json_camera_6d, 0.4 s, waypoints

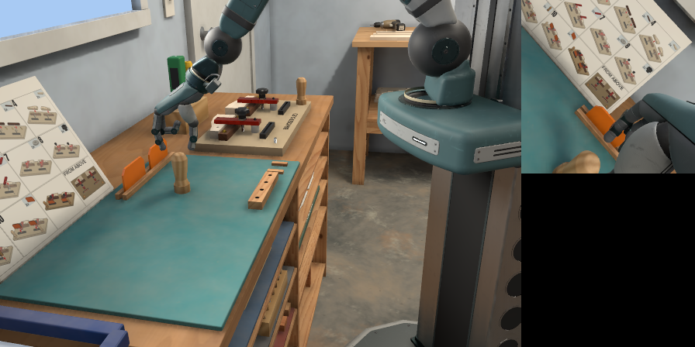R -182 -63 1093, 4 92 40, -99 -1 11, 30, tips 15 16 124, 15 78 126, 6 44 74. Base. Camera 1284, -3 -92 -39
{"arm": {"position": [-0.182, -0.063, 1.093], "rotation": [-0.103, 0.398, -0.912, -0.994, -0.007, 0.109], "gripper": 0.030, "thumb": [0.015, 0.016, 0.124], "index": [0.015, 0.078, 0.126], "middle": [0.006, 0.044, 0.074]}, "base": [0.000, 0.000, 0.000]}

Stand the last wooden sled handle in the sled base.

{"arm": {"position": [-0.180, -0.033, 1.108], "rotation": [-0.114, 0.392, -0.913, -0.993, -0.016, 0.117], "gripper": 0.031, "thumb": [0.015, 0.015, 0.124], "index": [0.015, 0.078, 0.126], "middle": [0.006, 0.044, 0.073]}, "base": [0.000, 0.000, 0.000]}
